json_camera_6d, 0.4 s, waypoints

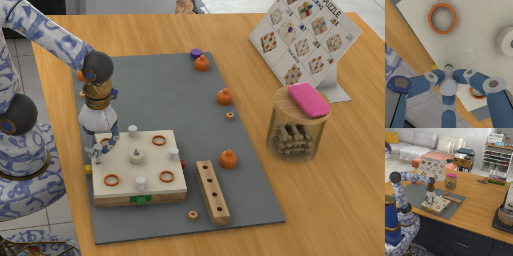R -239 53 1542, -9 76 65, 66 53 -53, 14, tips 0 -15 147, 12 7 147, -14 8 146. Base. Camera 1152, 9 -76 -64
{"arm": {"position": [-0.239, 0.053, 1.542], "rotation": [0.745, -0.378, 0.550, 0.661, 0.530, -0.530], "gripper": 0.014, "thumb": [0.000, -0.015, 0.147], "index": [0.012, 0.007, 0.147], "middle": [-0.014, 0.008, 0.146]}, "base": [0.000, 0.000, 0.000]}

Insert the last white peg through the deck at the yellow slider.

{"arm": {"position": [-0.239, 0.061, 1.549], "rotation": [0.745, -0.378, 0.550, 0.661, 0.530, -0.531], "gripper": 0.000, "thumb": [0.000, -0.006, 0.142], "index": [0.001, -0.001, 0.141], "middle": [-0.004, 0.002, 0.141]}, "base": [0.000, 0.000, 0.000]}
